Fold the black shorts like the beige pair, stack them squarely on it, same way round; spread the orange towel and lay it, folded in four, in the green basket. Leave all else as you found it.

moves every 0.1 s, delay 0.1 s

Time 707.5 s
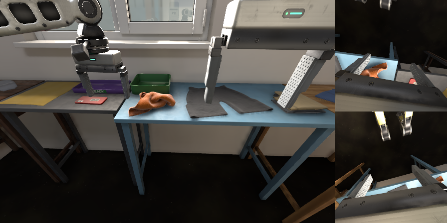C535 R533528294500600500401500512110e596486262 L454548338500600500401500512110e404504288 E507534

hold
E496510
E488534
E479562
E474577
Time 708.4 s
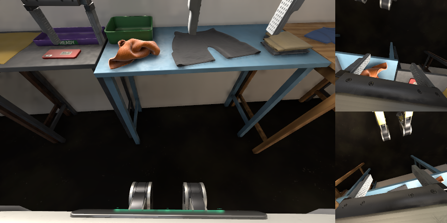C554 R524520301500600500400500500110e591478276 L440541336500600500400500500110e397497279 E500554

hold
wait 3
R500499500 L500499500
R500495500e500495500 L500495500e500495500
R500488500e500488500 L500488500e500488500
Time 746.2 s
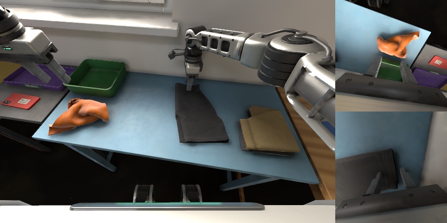C555 R524609363500600493499507600048e560538306 L421562319501600510400500508050e376515257 E500554

R501508500
R501507500
hold
hold
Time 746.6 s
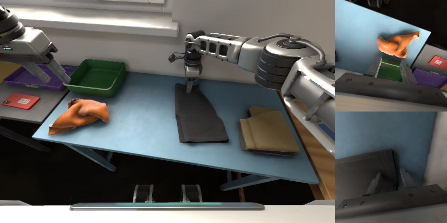C555 R525611363500600493499507600048e560539306 L421562319501600510400500508050e376515257 E500554

hold
R500503498500500499494
R500503497
R500503496500500500494
R501503495
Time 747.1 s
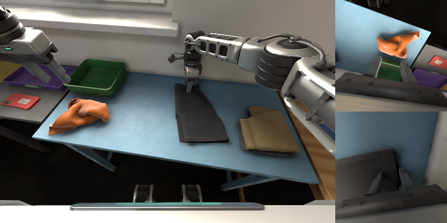C555 R525611362500600493499507600042e560539306 L421562319501599510400500508050e376515257 E500554

R501503494500500500494
R501503494
R500503495500501500494
R500503495
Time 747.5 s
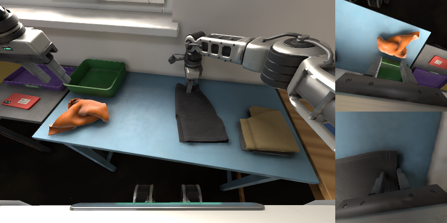C555 R525611361500600493499507600031e563539306 L421562319501599510400500508050e376515257 E500554

R501504497500500500494
hold
R501504498499500500494
hold
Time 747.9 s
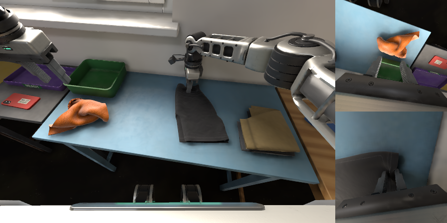C555 R525611360500600494499506600021e564538306 L421562319501599510400500508050e376515257 E500554

R500505499500500500494
R500505499500500500492
R501501498500500500494
R501495496499500500495
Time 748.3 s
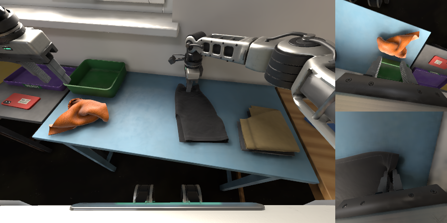C555 R525611360500600493499507600010e565538306 L421562319501599510400500508050e376515257 E500554

R500489495
R500484494
R500482494
R500481494500500500490
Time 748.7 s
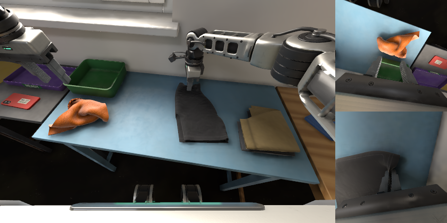C555 R525607357500600493499507600005e568536306 L421562319501600510400500508050e376515257 E500554

R501481493499500500500
R501480492e509486499
R501480492e509484499
R500480491500499500500e508486498 Le500498499
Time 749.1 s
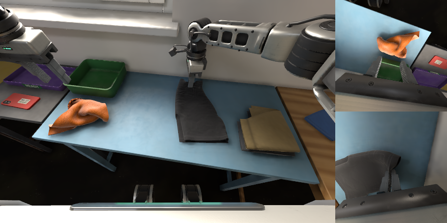C555 R525598355500600492499508600004e572530305 L421562319501600510400500508050e376515257 E500554

R500479491
R500478491500498500500
R500478490
R501478489501499500500
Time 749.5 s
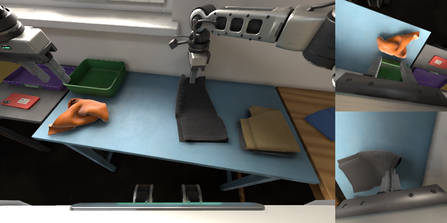C555 R525589351500600493498507600004e576525304 L421562319501599510400500508050e376514257 E500554

R501477488501499500500
R501476488
R500476487500499500500
R500476487501498500500
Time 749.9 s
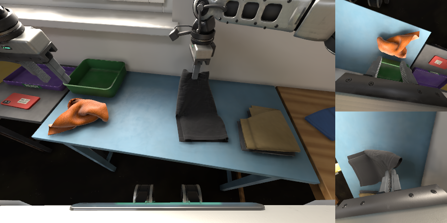C555 R526579346500600494496506600004e580519303 L421562319501600510400500508050e376514257 E500554

R501475487
R502474487500497500500
R502474486500495500500
R502473484501494500500
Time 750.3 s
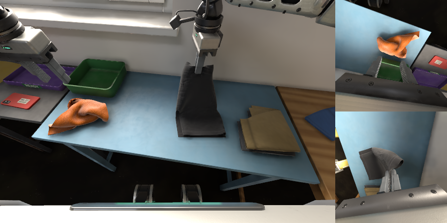C555 R526569340500600495494505600004e584514300 L421562319501600510400500508050e376514257 E500554

R503471483501493500500
R503470483501493500500
R503470483501493500500
R504472483501493500500
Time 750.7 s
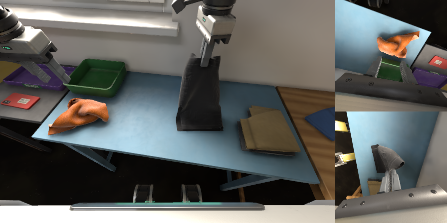C555 R527557333500600497484503599004e588508297 L421562319501600510400500508050e376514257 E500554

R505474484501493500500
R506478485501492500500
R507482486501491500500
R507486487501491500500
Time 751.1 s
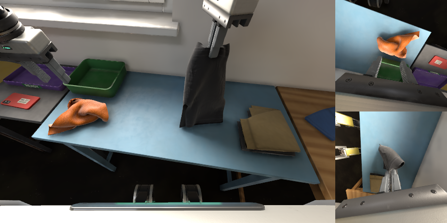C555 R529546326500600499474501597004e592504294 L421562319501600510400500508050e376514257 E500554

R508488488500490500500e509494492
R509490489500488500500
R509491489500488500500
R509491488499488500500
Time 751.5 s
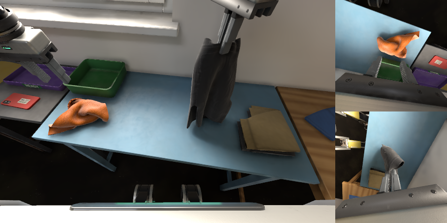C555 R533540321500600500459500591004e596502290 L421562319501600510400500508050e376514257 E500554

R510491488499488500500
R511492489500488500500
R511493489500488500500e511497490
R512493489500488500500e511493487
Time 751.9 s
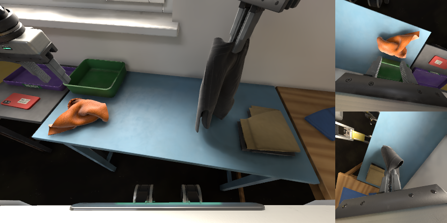C555 R537537316500600500444500583004e600502287 L421562319501600510400500508050e376514257 E500554

R512494490500488500500e511494487
R512494491500488500500e510498489
R513495491499488500500
R514496491500489500500
